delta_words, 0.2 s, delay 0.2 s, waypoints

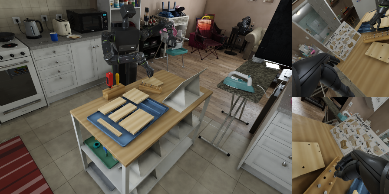R 84 709 1355, 0 100 0, 97 0 -23, 0, tips 14 33 105, 20 46 106, 6 43 105, -8 35 50, -18 34 45. L 290 527 1714, -1 100 0, -45 0 89, 81, tips 13 10 103, 18 -89 104, 3 -90 105, -11 -90 102, -24 -88 86. Base. Camera 1646, 4 57 82, 100 -7 0

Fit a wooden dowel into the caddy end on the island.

R up 7 tipaway 0t500504499i499497498m500498499r500500500l500500500 L left 1 tipaway 0 B500500500
